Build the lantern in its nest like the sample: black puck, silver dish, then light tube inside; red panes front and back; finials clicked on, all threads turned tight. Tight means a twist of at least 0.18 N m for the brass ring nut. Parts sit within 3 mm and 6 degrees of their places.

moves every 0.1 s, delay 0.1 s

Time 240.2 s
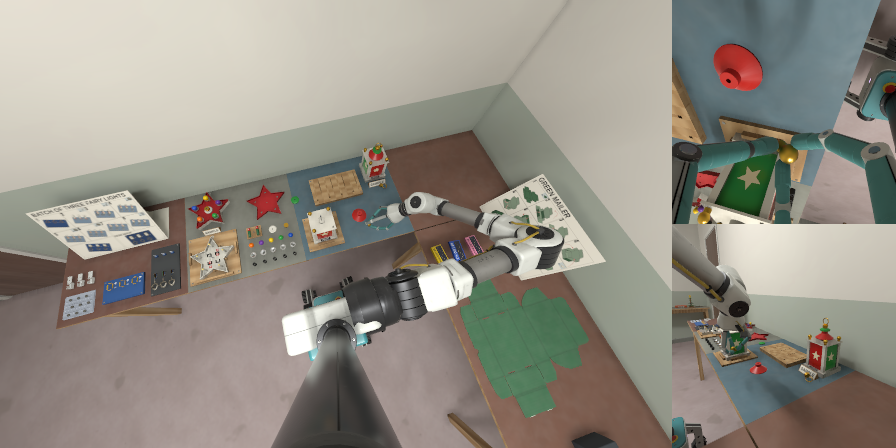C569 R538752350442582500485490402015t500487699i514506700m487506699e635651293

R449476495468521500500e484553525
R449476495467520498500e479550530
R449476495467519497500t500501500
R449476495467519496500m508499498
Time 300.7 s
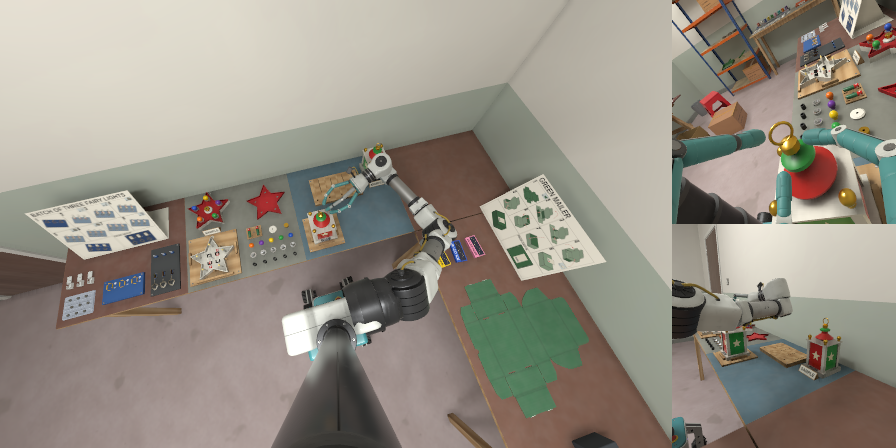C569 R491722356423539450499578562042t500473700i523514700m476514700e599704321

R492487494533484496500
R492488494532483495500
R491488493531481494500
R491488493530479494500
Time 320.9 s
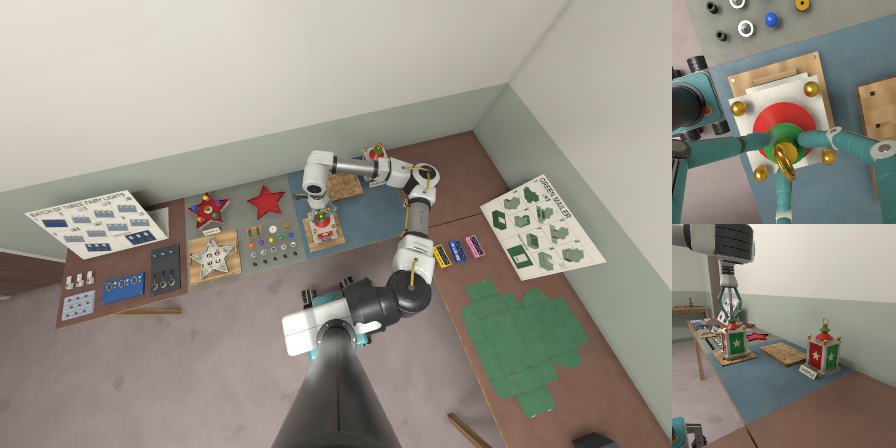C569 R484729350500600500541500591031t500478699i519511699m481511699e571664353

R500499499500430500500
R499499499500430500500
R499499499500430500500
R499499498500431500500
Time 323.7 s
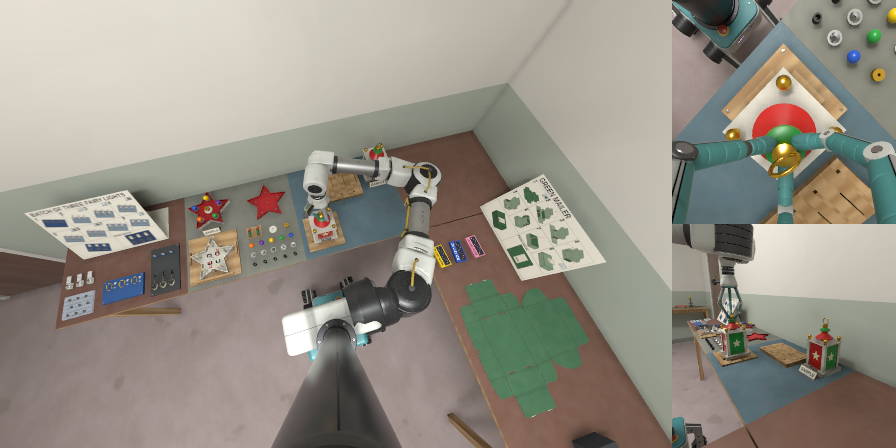C569 R484729350500600500459500591018t500485698i514507699m487509699e572663352

R500499498500570500500t500507498i487497496m510490496
R500499498500570500500t500509497i485496495m511489495
R500499498500570500500i484496495m512489495
R500499498500570499500
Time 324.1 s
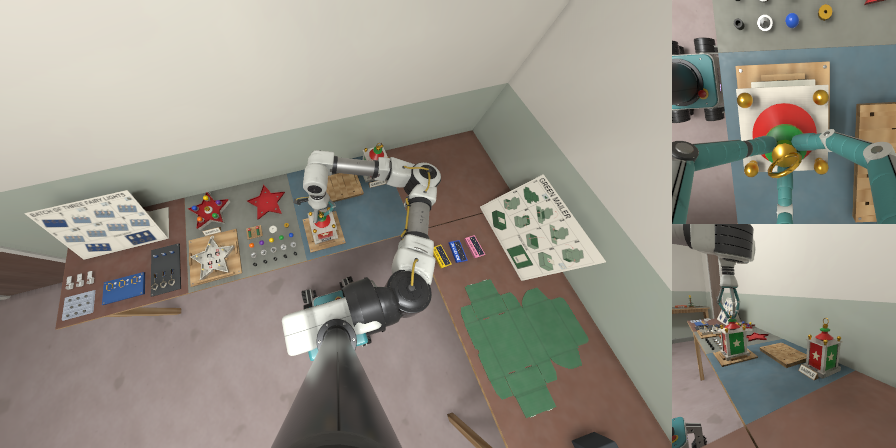C569 R484730350500600500539500592018t500485698i514507699m487509699e572664352

R500499498500571499500
R500499498500571500500
R500499498500570500500
R500499498500570500500
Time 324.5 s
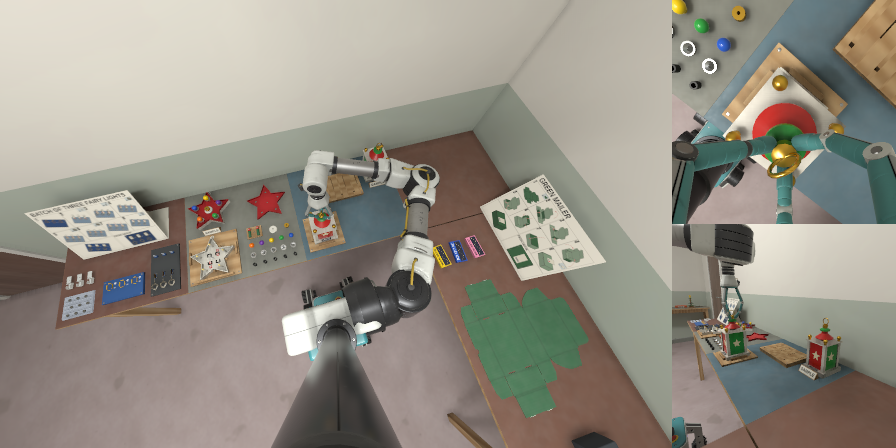C569 R484730350500600500594500534018t500485698i513507699m487508699e572666352

R500499498500570499500e502504499
R500499498500570499500
R500499498500570500500
R499499497500570500500
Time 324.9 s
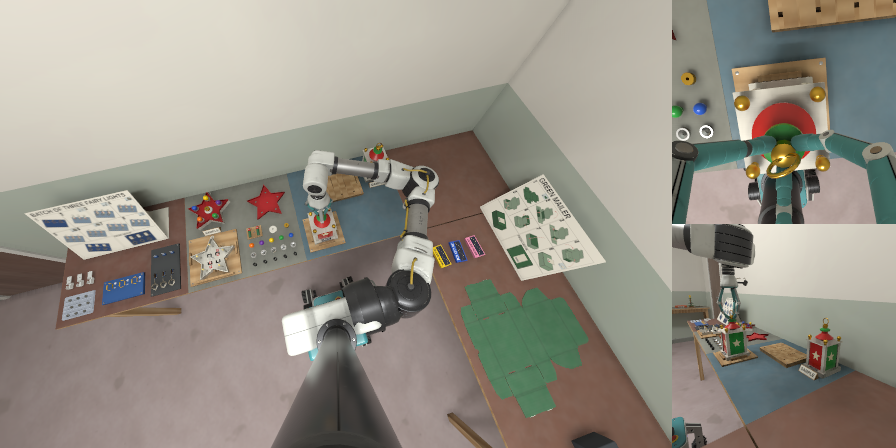C569 R484730350500600500589500455018t500485698i513507698m486508699e572667352

R499499498500571500500
R499499498500571500500
R499499498500571500500i485498495
R499499497500570500500e501504499
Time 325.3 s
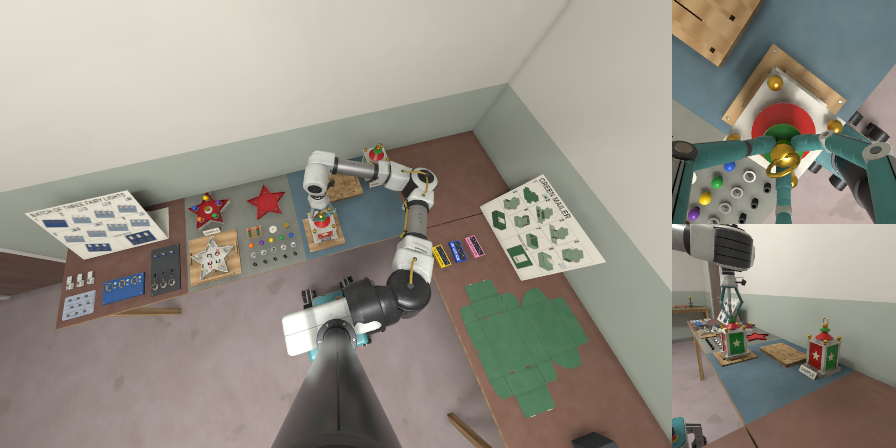C569 R484730351500600500528500404017t500485698i513507698m486508699e571670351

R499499498500570500500t500506498i491500497m509493496
R498499498500570500500t500507499i489499497m511492496
R498499498500570500500t500506498i491499497m510493496
R499499498500569500500
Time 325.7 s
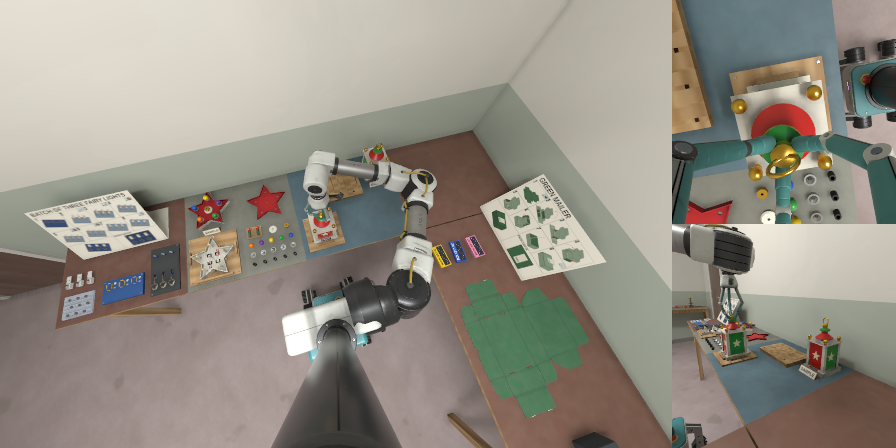C569 R484729350499600500449500414018t500485698i512508698m485507699e571671351

R499499499500560500500t500507498i490498497m512493496
R499499499500548500500t500506498i491499497m510493496
R499499499500530500500t500506499
hold
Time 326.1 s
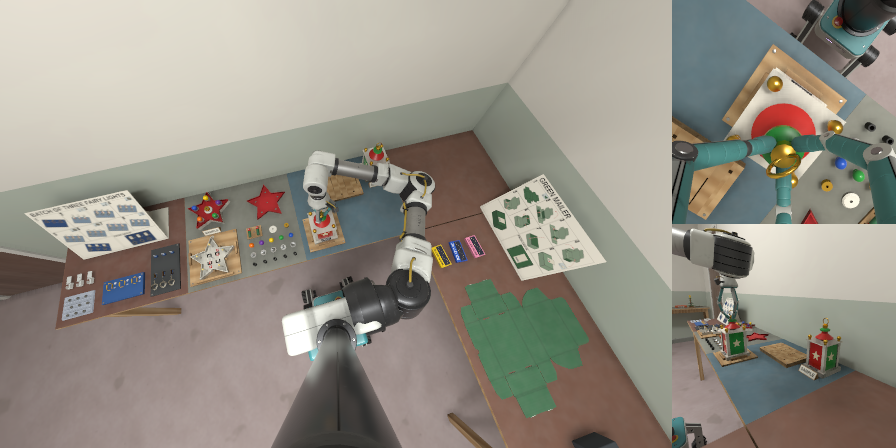C569 R484730350500600500405500469018t500485698i512508698m485508699e571674351

Ri491498497
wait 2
Rt500504499i493499498m508495497
Rt500501499i498500499m503498499
Rt500499500i501500500m499500500
Rt500499500i501501500m499500500
Rt500498500i501501500m498501500
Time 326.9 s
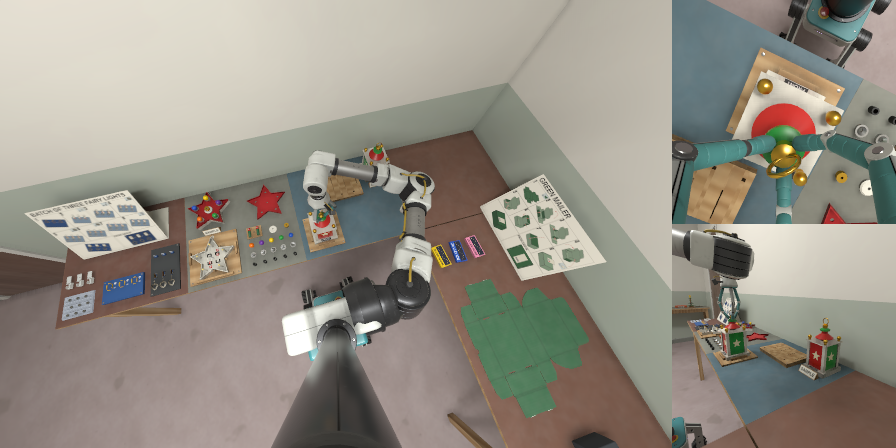C569 R484730350500600500402500481021t500484699i514508698m485509699e571674351

Rt500498500i502502500m498501500
Rt500497500i502502500m497502500
Rt500497500i502501500m498501500
Rt500497500i502501500
Ri502501500m499501500
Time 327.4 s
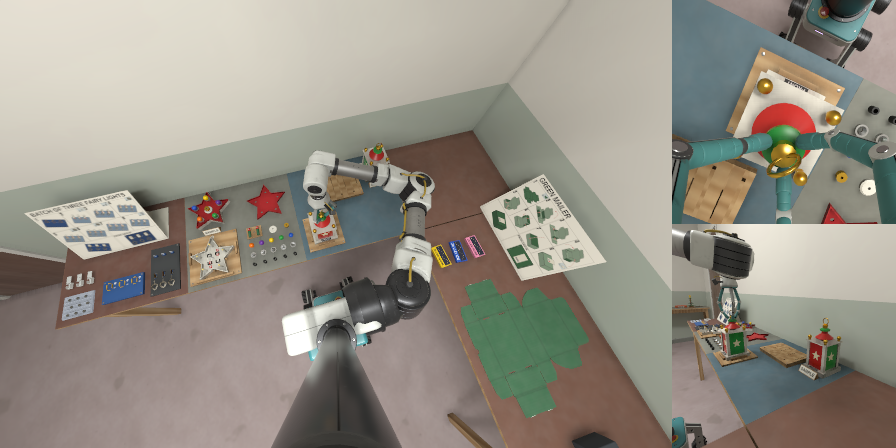C569 R484730350500600500402500481029t500479699i517510699m481510699e571674351

R499499498500498499500t500499501i502501501
R499499498500488499500
R499498499500474500500
R499498499500456500500
R500499499500443500500
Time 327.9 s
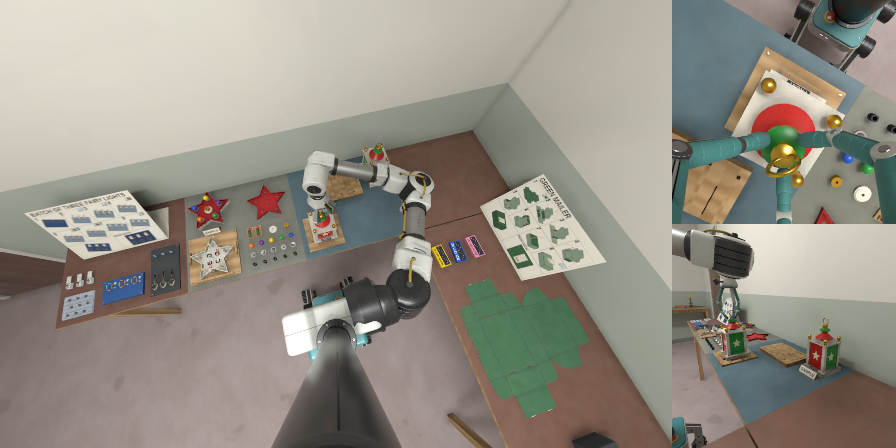C569 R484729350500600500405500470032t500478700i519511699m480511699e570674351

R499499498500435500500
R499499499500431500500
R499499499500430500500
R499499499500430500500
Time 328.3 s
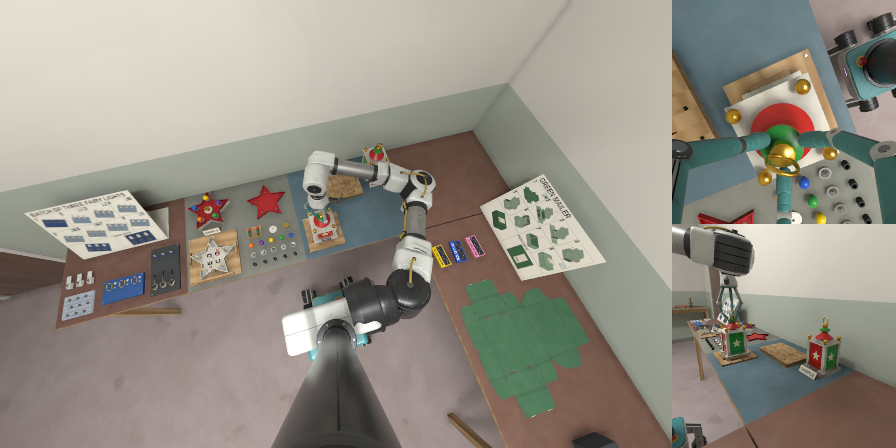C569 R484729350500600500447500415032t500478700i519511700m480511699e571672351

R500499498500430500500e504492500
R499499498500430500500
R499499499500430500500
R499499499500430500500
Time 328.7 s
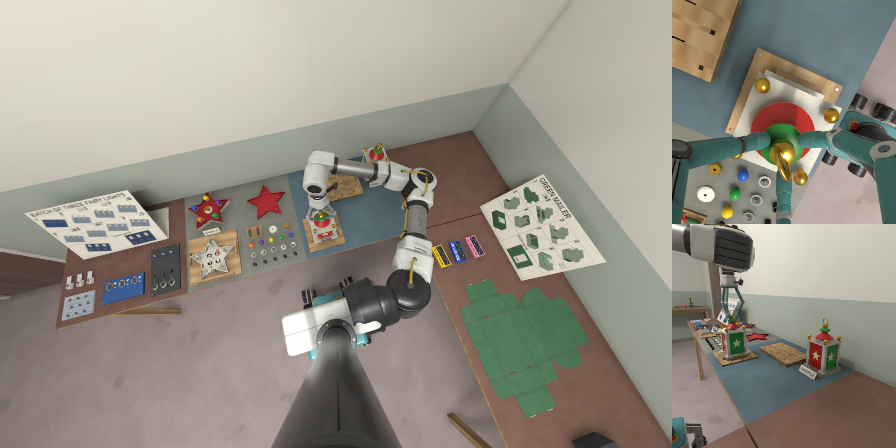C569 R484730350500600500526500403032t500478700i519511700m480511699e571669352

R499499499500430500500
R500499499500430500500
R500499498500430500500
R500499498500430500500
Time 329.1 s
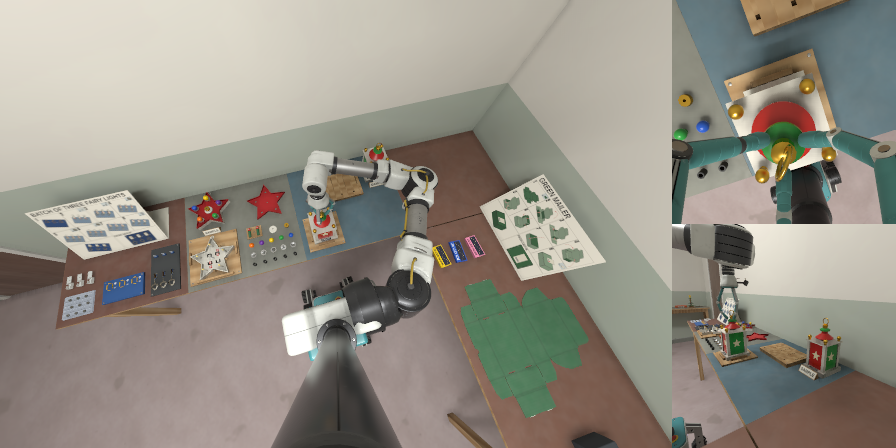C569 R484730350500600500588499453032t500478700i519511700m480511699e571668352

R499499498500430501500
R499499499500430501500
R499499499500430500500e505493500
R499499499500430500500
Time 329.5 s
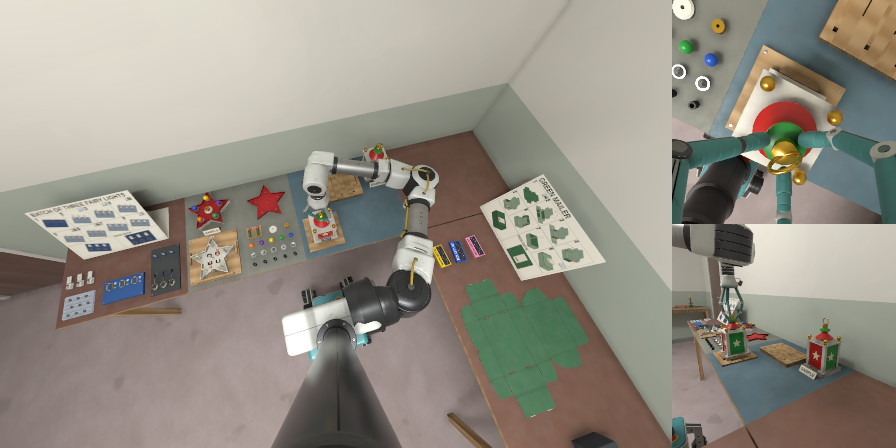C569 R484730350500600500595500532032t500478700i519511700m480511699e572666352

R499499499500430500500
R499499499500429500500
R500499499500429500500
R500499498500430500500
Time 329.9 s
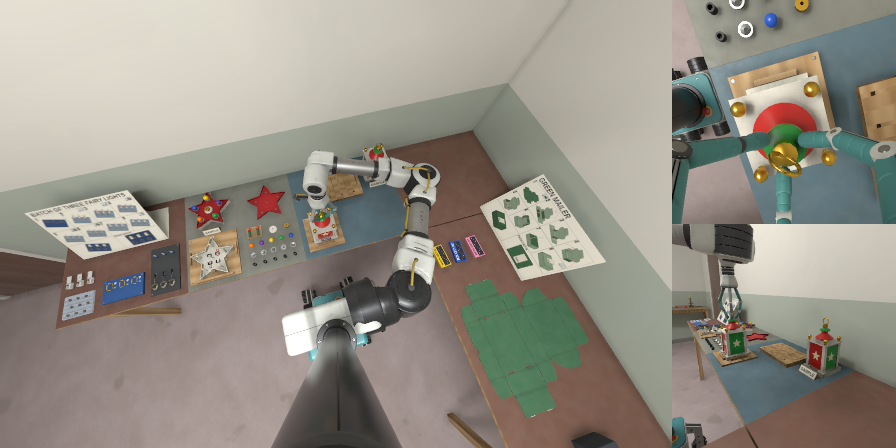C569 R484730350500600500541500591032t500478700i519511700m480511699e572664353

R499498498500430500500
R499498498500430500500
R499499499500430500500
R499499499500432500500
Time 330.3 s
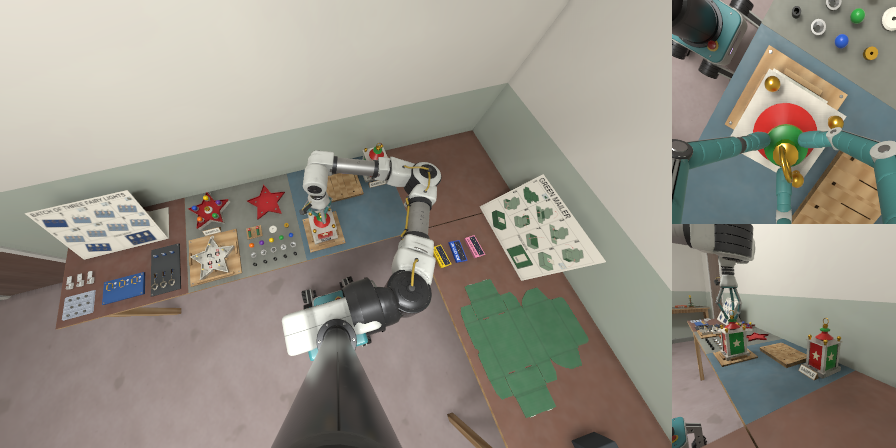C569 R484730350500600500461500592032t500478700i519511700m480511699e572663353

R499499499500440500500
R499499499500452500500
R499499498500469500500
hold
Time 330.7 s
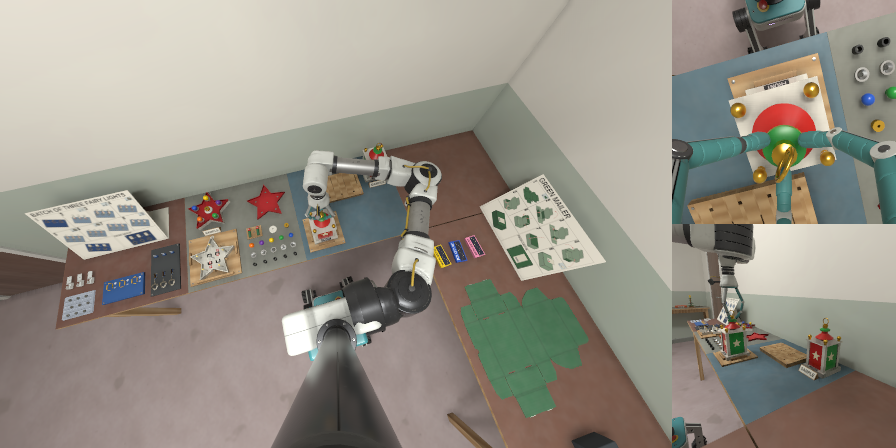C569 R484730350500600500410500544032t500478700i519511700m480511699e572662353

hold
R500499499
hold
hold
Rt500506500i496497500m504498500
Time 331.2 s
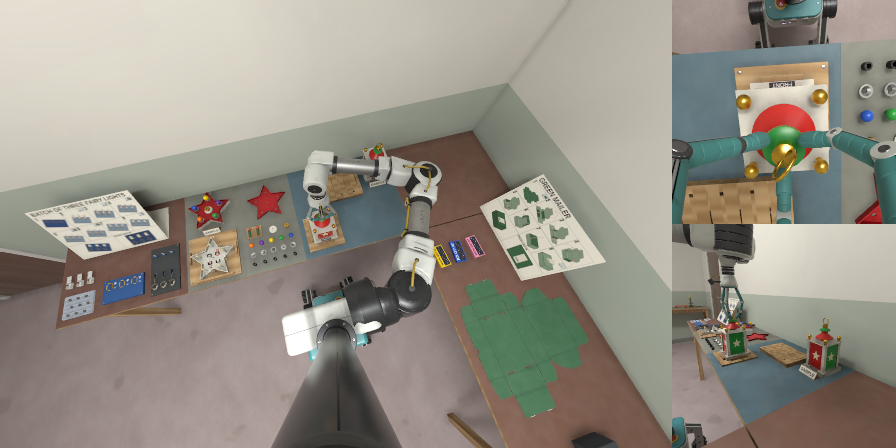C569 R484730350500600500405500531032t500478700i519511700m480511699e572662353

hold
Rt500506500i496497500m504498500
Ri496498500m504498500
Rt500503499i497499499m503498499
Rt500507497i492496497m507495497
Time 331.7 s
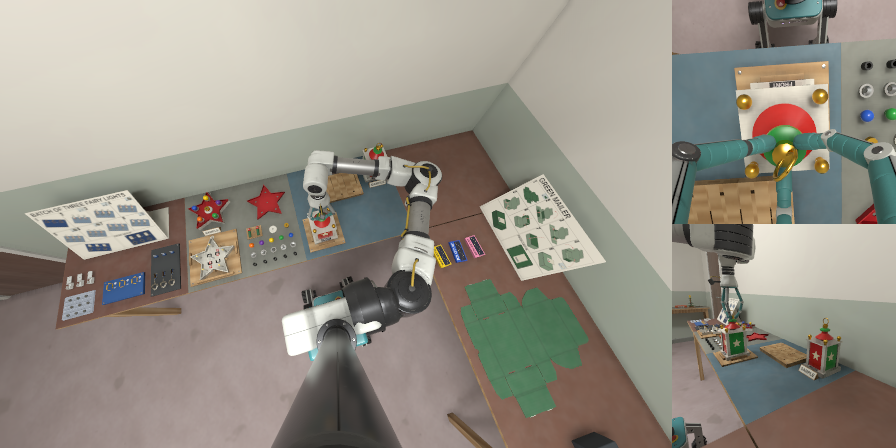C569 R484730350500600500405500532021t500484700i515508700m485509700e572662353

Rt500509497i489494496m510494496
Rt500509497m510494496
R499499498500507500500i489494496m510494496
R499499498500519500500i489493496m511494496e502499499
R499499498500536500500t500509497
R499499498501551500500
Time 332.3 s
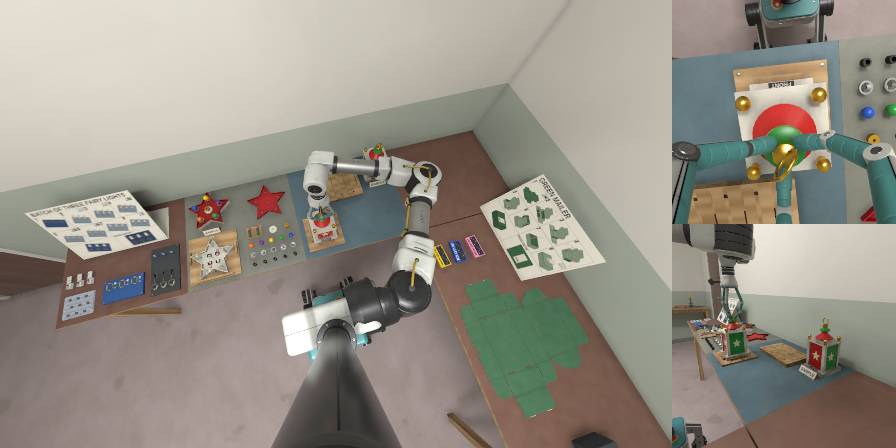C569 R484730350500600500408500539018t500486699i514507699m486509699e572662353

R499499499500562500500i488494495
R499499499500568500500t500507498i489496496m508493497
R499499499500570500500
R499499499500570500500e502503499
